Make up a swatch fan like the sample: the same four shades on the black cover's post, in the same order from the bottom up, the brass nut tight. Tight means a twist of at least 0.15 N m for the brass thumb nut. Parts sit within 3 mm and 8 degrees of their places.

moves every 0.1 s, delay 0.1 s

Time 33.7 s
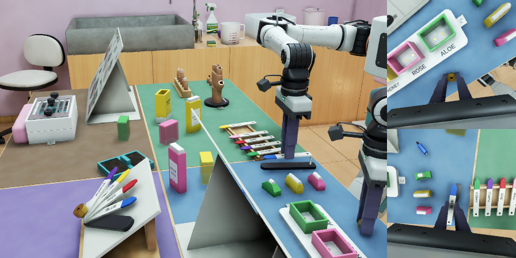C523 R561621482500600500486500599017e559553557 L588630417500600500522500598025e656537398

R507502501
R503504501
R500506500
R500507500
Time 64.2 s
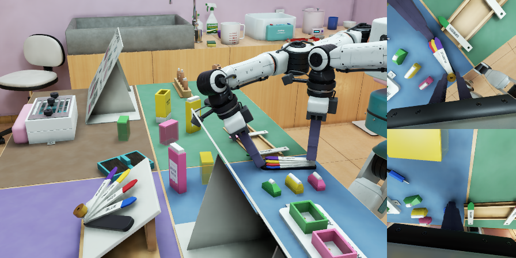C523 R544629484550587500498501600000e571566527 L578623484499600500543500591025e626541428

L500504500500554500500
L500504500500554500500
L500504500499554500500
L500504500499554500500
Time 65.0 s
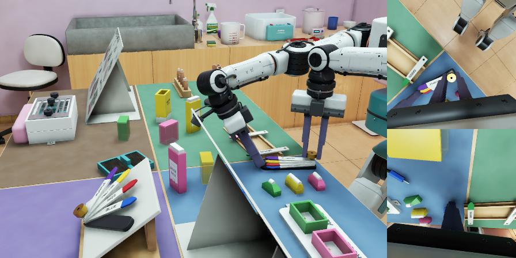C523 R544629484550587500498501600000e571566526 L578623484500600500589500454025e625547426

L499504500499554499500
L499503500499554500500
L499503500500554500500
L499503500500554499500
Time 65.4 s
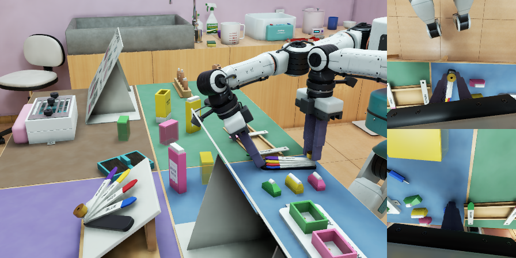C523 R544629484550587500498501600000e571566526 L578623484500600500529500404025e624550425

L499503500500553500500
L499503500500550500500
L499503500500532500500
L499503500500512500500
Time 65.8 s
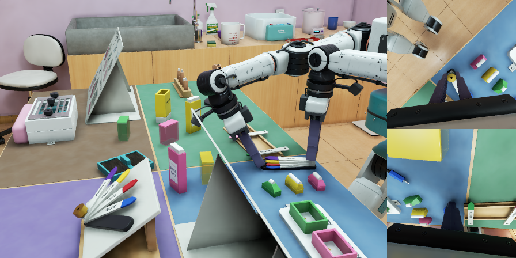C523 R544629484550587500498501600000e571566526 L578623484500600500453500412025e624552425

hold
hold
L499502500
L499501500500500500510
L499501500500500500509
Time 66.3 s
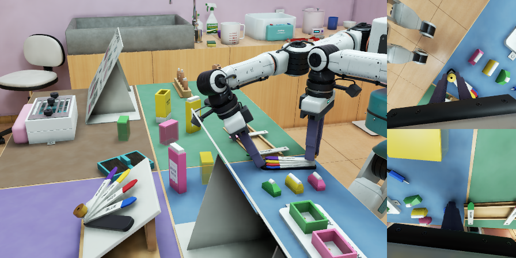C523 R544629484550587500498501600000e571566526 L578623484500600500444500417025e624553425

hold
hold
L500500500500496500500
L500500500500477500500e500495501
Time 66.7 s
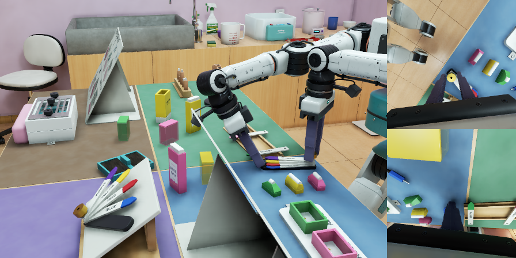C523 R544629484550586500498501600000e571566526 L578623484500600500445500417034e624553425

L499500500500457500500
L499501500500448500500
L500501499500446500500
L500500500500445500500
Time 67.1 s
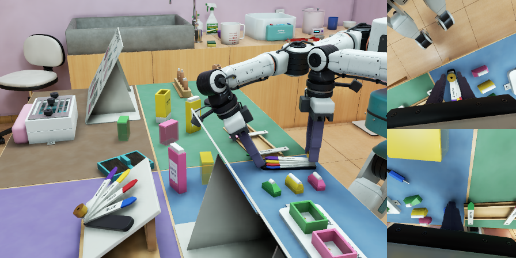C523 R544629484550586500498501600000e571566526 L578623484500600500504500400034e624551425

L499500500501445500500e501491501
L499500500501446500500
L500500499500446500500
L500501500500445500500
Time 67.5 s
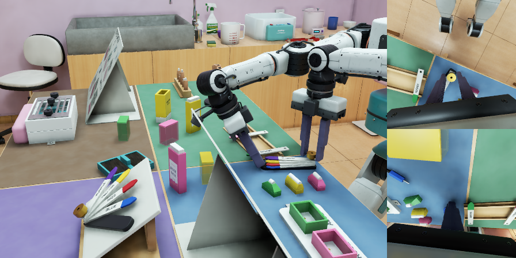C523 R544629484550586500498501600000e571566526 L578623484500600500576500435034e625548426

L500501500500445500500
L499500500500446500500
L499500500500446500500
L500501500501446500500
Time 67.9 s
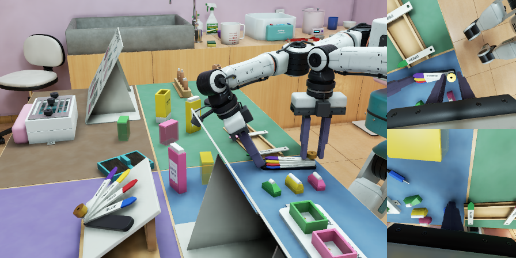C523 R544629484550586500498501600000e571566526 L578623484500600499599500512034e625545426

L500501500500445500500e502491501
Re498501503 L499500500500445500500
L499500500500446500500
L499500500500446500500
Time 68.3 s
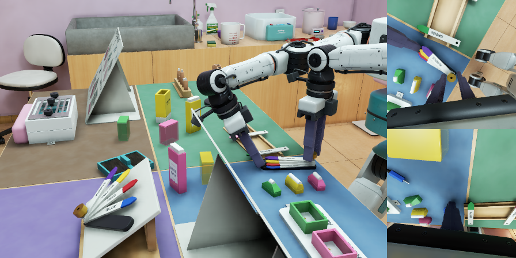C523 R544629484550586500498501600000e571566527 L578623484500600500558500581034e625542428

L500500500500446500500
L500500500500446500500
L500501500500445500500e502487505
L499501500500445500500
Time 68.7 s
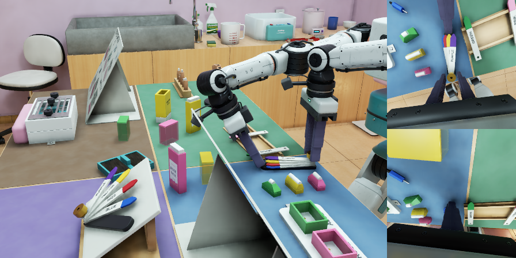C523 R544629484550586500498501600000e571566527 L578623484500600500480500598034e626539429

L499500500500446500500
L499500499500446500500
L500500499500446500500
L500500500500446500500
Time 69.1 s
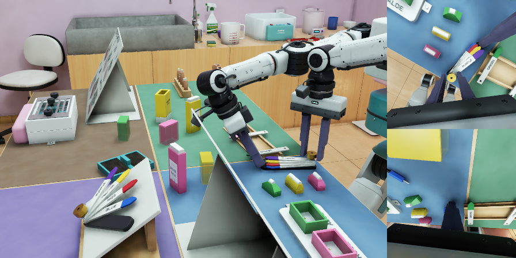C523 R544629484550586500498501600000e571566527 L578623484500600500415500552034e626533431

L500501500500445500500
L499501500500445500500
L499500500500450500500
L499500500500469500500
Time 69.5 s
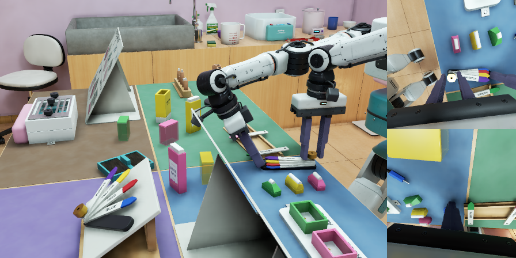C523 R544629484550586500498501600000e571566527 L578623484500600500404500473034e627528434

L500500500500489500500
hold
L500500500500500499466
hold
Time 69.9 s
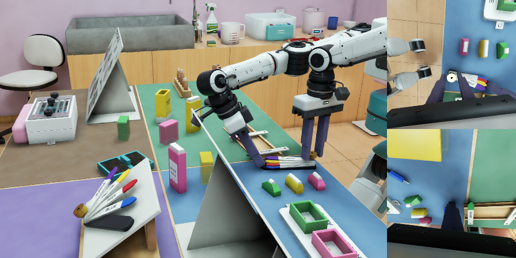C523 R544629484550586500498501600000e571566527 L578623484500600500410500456034e628526436

L499501500
hold
L499501500500502500500
L499501500500508500500
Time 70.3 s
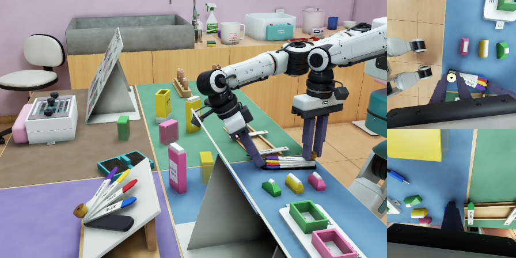C523 R544629484550586500498501600000e571566527 L578623484500600500410500456025e628526436

L499502500500518500500
L500502500500533500500
L500502500500546500500
L499502500500552500500
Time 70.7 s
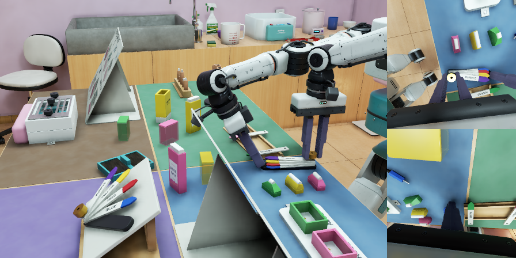C523 R544629484550586500498501600000e571566527 L578623484500600500400500492025e627528435

L499502500500553500500
L499502500500553500500
L499502500500553500500
L499502500500554500500e499509495
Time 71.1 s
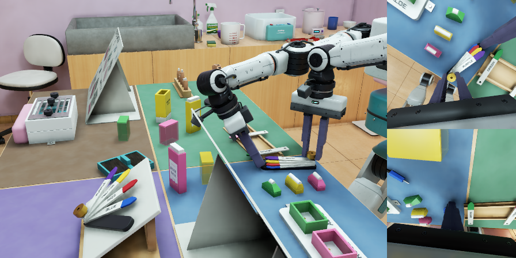C523 R544629484550587500498501600000e571566527 L578623484500600500424500565025e626534431

L499502500500554500500
L499502500500553500500
L499502500500553500500
L499501500500553500500
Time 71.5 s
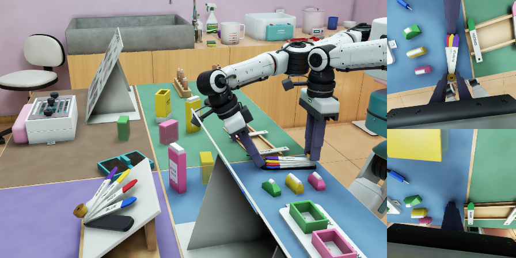C523 R544629484550586500498501600000e571566527 L578623484500600500493500600025e626538429

L499501500500553500500
L499501500500553500500
L499501500500553500500
L499501500500553500500e499505499
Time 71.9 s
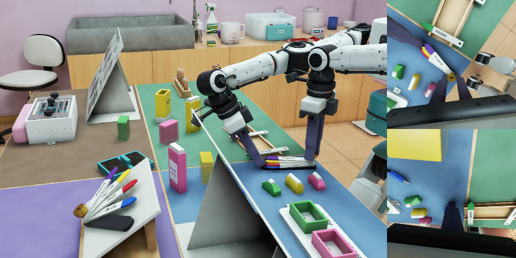C523 R544629484550586500498501600000e571566527 L578623484500600500567500574025e625542427

L499501500500553500500
L499501500500553500500
L499501500500553500500
L499501500500553500500
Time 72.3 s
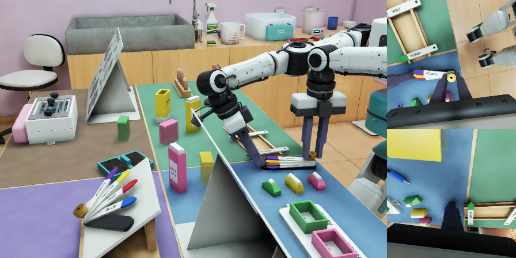C523 R544629484550586500498501600000e571566526 L578623484500600500600500504025e625545426

L499501500500553500500
L500501500500552500500
L500501500500552500500
L500501500500553500500e500502499
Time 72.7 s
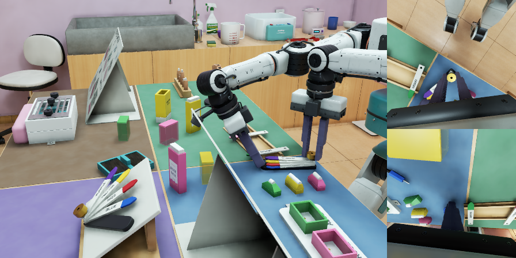C523 R544629484550586500498501600000e571566526 L578623484500600500573500431025e625549425

L499501500500553500500
L499501500500553500500
L500501500500553500500
L500501500500553500500
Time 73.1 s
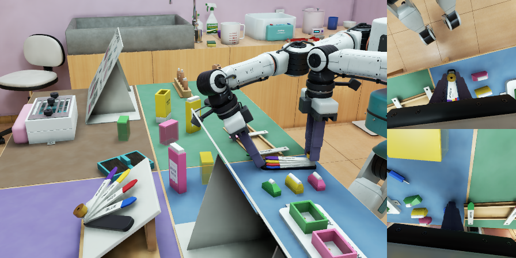C523 R544629484550586500498501600000e571566526 L578623484500600500501500400025e624550425

L500501500500549500500
L500501500500530500500
L499501500500511500500
hold
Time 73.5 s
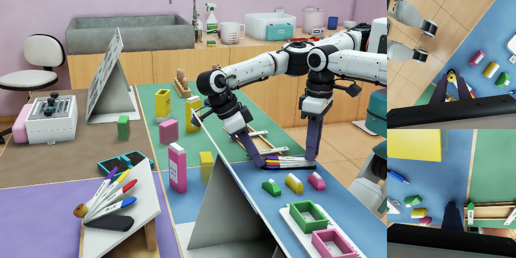C523 R544629484550586500498501600000e571566526 L578623484500600500447500415025e624552425

hold
L500501500500500500510
L500501500500500500509
hold
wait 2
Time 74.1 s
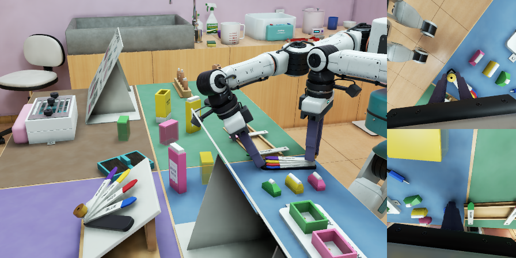C523 R544629484550586500498501600000e571566526 L578624484500600500447500415034e624552425

L499500499
L499500499500496500500
L499500500500477500500
L499500500500457500500
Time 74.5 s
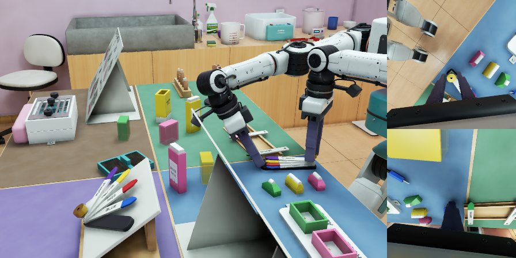C523 R544629484550586500498501600000e571566526 L578624484500600500453500412034e624552425

L499500500500447500500e501493500
L500501500500445500500
L500501500500446500500
L500500500500446500500
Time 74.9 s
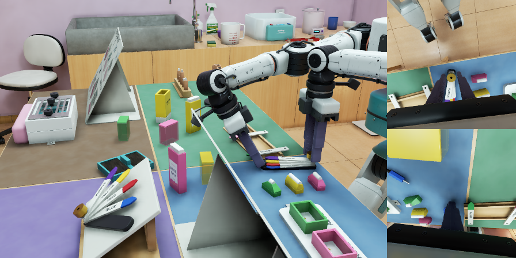C523 R544629484550586500498501600000e572566526 L578624484500600500529500404034e624550425

L499500500500445500500
L499500500500445500500
L499500500500446500500e501490502
Re498501503 L500500500500446500500
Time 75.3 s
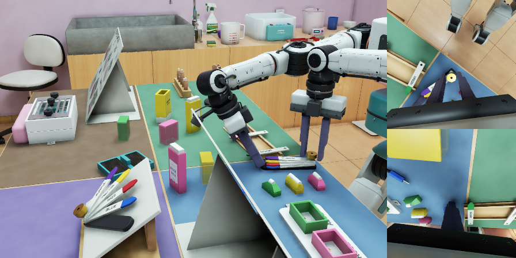C523 R544629484550586500498501600000e572566526 L578624484500600500590500456034e624548426

L500501500500446500500
L499501500501446500500
L499501499500445500500
L499500499500445500500
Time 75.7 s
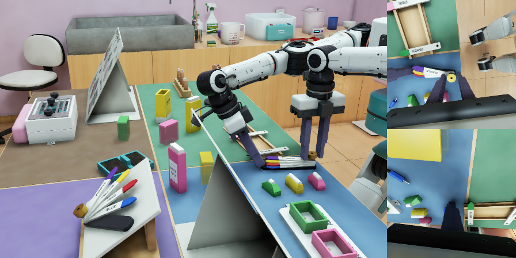C523 R544629484550586500498501600000e571566527 L578624484500600500594500535034e625545427

L500500501500446501500
L500500500500446500500
L500500500500446500500
L499500500500445500500e502489504
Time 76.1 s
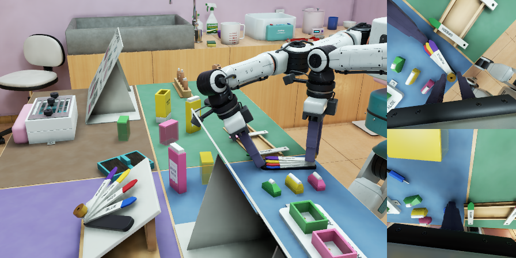C523 R544629484550586500498501600000e571566527 L578624484500600500538500593034e625542427

L500501499500445500500
L499500500500446500500
L500500500500446500500
L499500500500446500500
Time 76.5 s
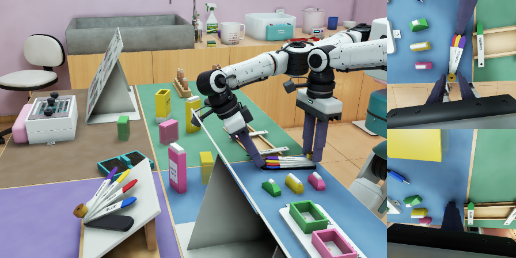C523 R544629484550586500498501600000e571566527 L578624484500600500458500591034e626538429

L500500500500446500500
L499500500500445500500
L500501500500445500500e502486509
L499501500500446500500
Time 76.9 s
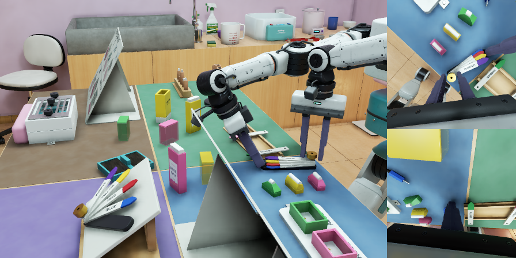C523 R544629484550586500498501600000e571566527 L578624484500600500405500530034e626533432

L500500500500446500500
L500500499500449500500
L500500500500468500500
L499500500
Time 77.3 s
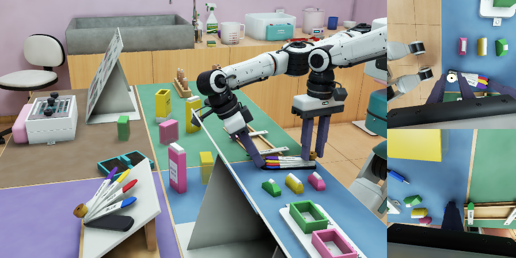C523 R544629484550586500498501600000e571566526 L578624484500600500410499456034e628527436

hold
L499501499500500500466
hold
hold
hold
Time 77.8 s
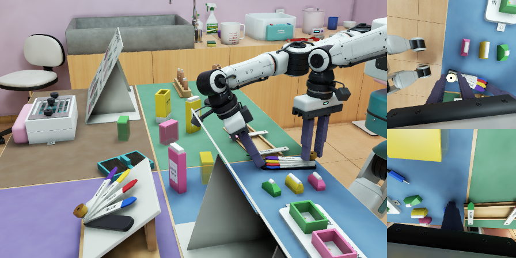C523 R544629484550586500498501600000e571566526 L578624484499600500412499453034e628526436

R499505500
hold
L499500500500502500500
L499501500500509500500
L499501500500518500500
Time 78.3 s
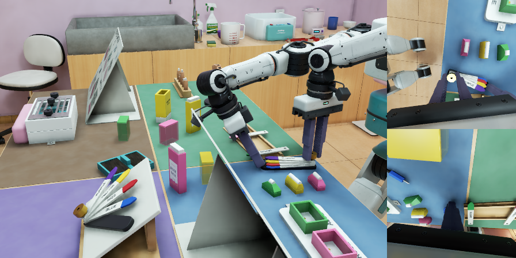C523 R544629484550586500498501600000e571566526 L578624484500600500411500454025e628527436

L500501500500533499500
L500501500500546499500
L500501500500551500500
L500501500500552500500
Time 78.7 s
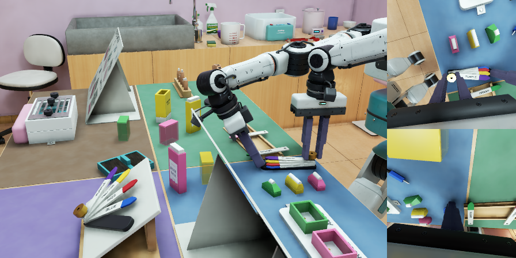C523 R544629484550586500498501600000e571566526 L578624484500600500400500499025e627530434

L500501500500553499500
L500501500500553499500
L500501500500552500500
L500501500500552500500
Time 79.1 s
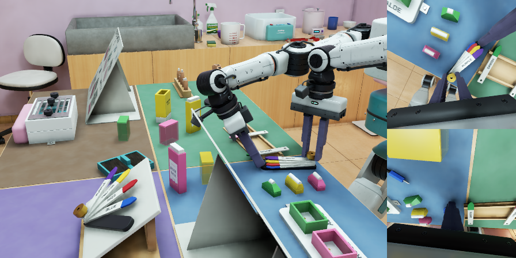C523 R544629484550586500498501600000e571566526 L578624484500600500429500571025e626535430

L500501500500553500500e498507497
L500501500500553500500
L500501500500553500500
L500501500499553500500
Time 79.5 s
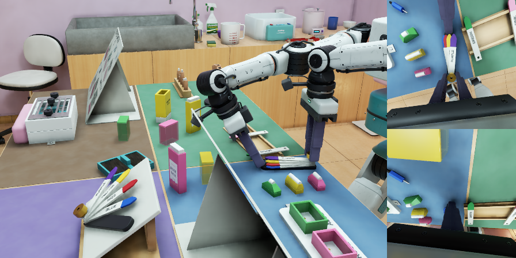C523 R544629484550586500498501600000e571566526 L578624484500600500501500600025e626539428

L500501500499553500500
L500501500500553500500
L500501500500552500500
L500501500500552500500
